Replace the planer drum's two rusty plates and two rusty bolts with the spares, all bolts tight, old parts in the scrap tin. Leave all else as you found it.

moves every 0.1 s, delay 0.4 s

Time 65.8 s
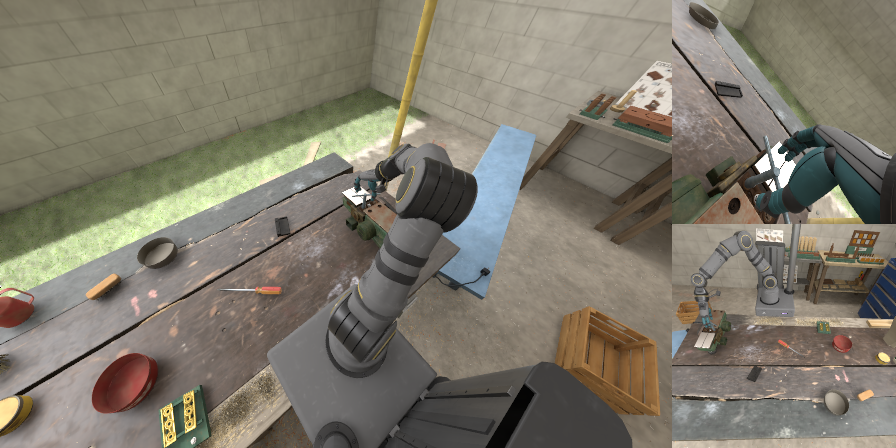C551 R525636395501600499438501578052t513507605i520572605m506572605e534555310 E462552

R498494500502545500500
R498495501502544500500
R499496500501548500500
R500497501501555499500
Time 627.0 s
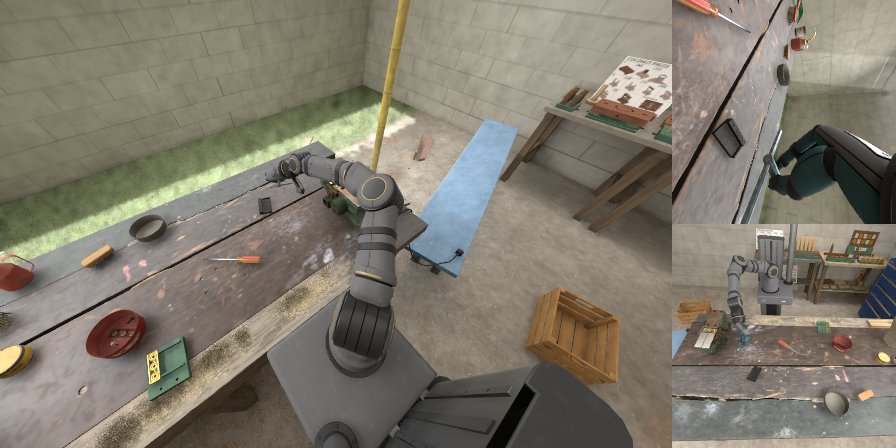C551 R442644420491579560401494492001t510528605i513546606m505537553e525589342 E462552

B559500499
B553500500
B543500500
B528500500
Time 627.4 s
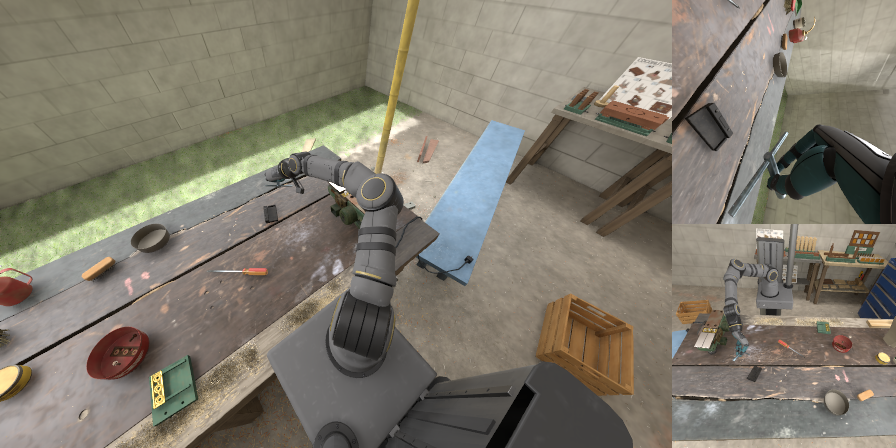C551 R441644420490580560401494492001t512528605i514546606m505537553e526589339 E462552

Rt504514495
hold
hold
hold
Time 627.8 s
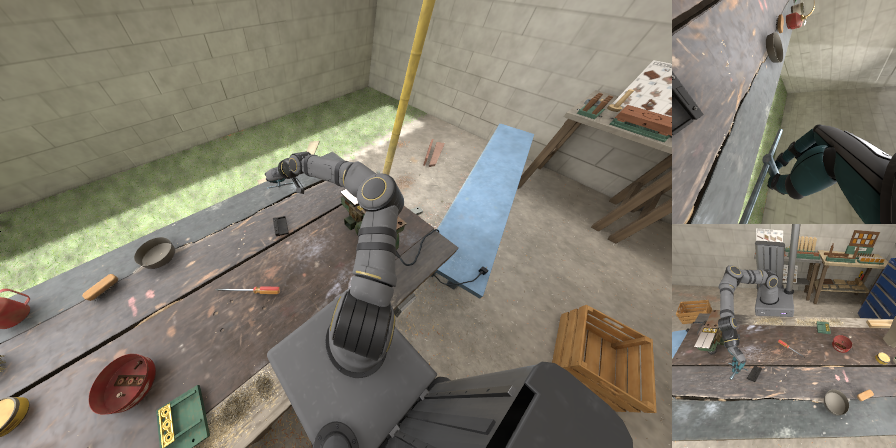C552 R442644420491580560400495492000t511528605i517546606m505537553e526589340 E462552

Rt505514495i499486494
hold
hold
R503503499497504501500i502488495
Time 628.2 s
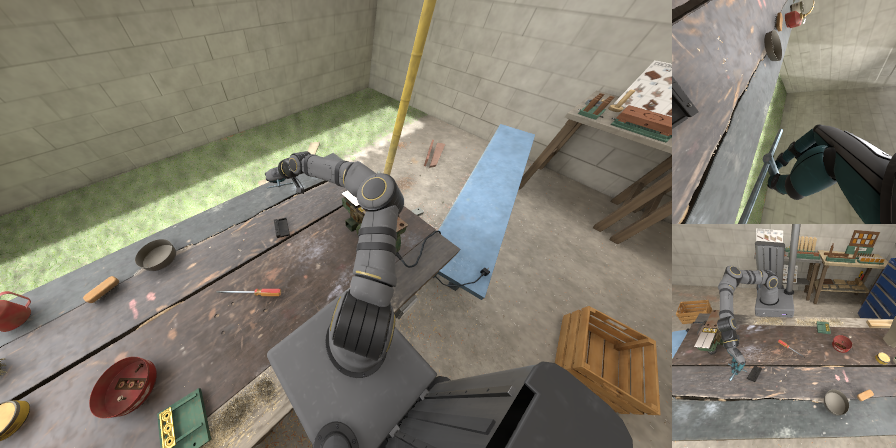C551 R441644420490580560401494492000t512529605i517546606m505537553e525589342 E462552

R506506498494508501500
R509510496490513502500
R511513495487517503500t500514496i502487495
R513515494485520503500
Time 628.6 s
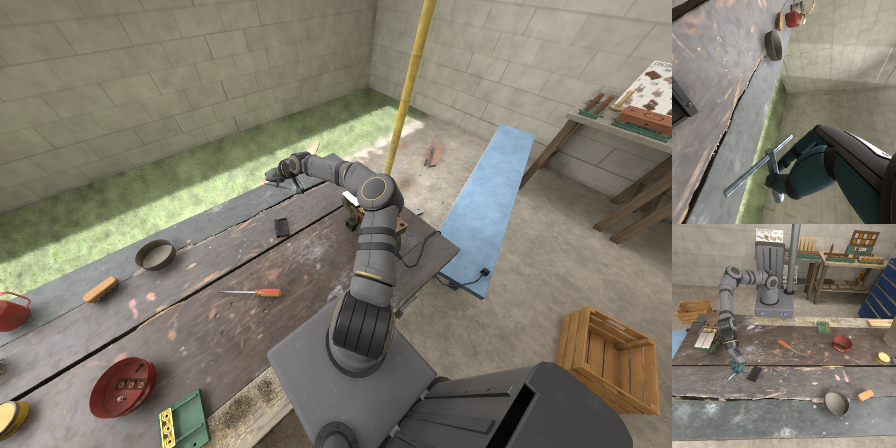C551 R442644420491580560401494492001t515528605i514546606m505537553e525589342 E462552

R514516494485521503500
R515516495485521503500
R515516495485521503500
R515516495484522504500t499514495
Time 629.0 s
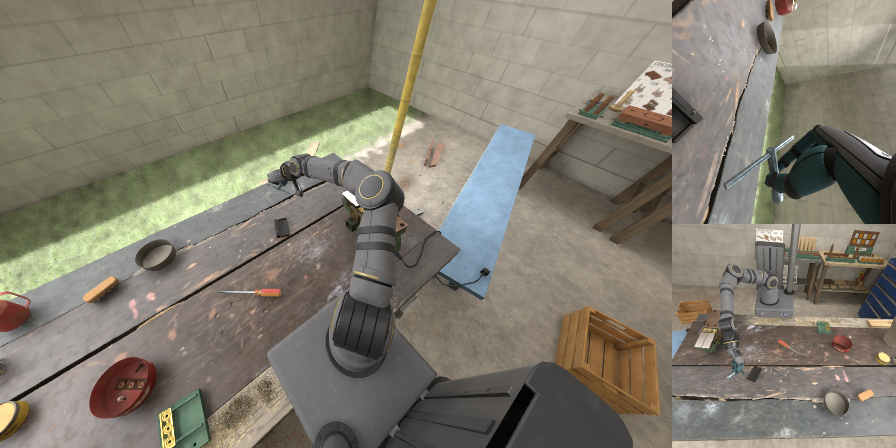C551 R444647419496585552400492505001t515528605i513546606m505537553e524586341 E462552

R515515495485522504500
R514514495486521507500
R512512496489520510500
R510510497491519513500
